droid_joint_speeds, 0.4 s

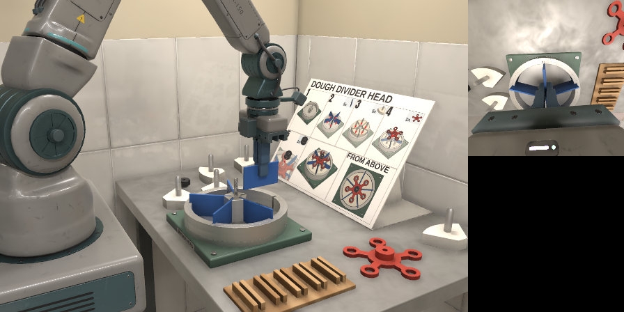R joints -24 28 -14 116 11 37 1, 494 103 950, -1 0 -100, 6 -100 0, 3. Torso joints 562. Base. Camera 23 -659 1257, 45 84 -30, 88 -47 0

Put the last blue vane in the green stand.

[-0.05, 0.03, -0.02, 0.00, 0.01, -0.04, 0.12, 1.00, 0.000, 0.000, 0.000, 0.000]
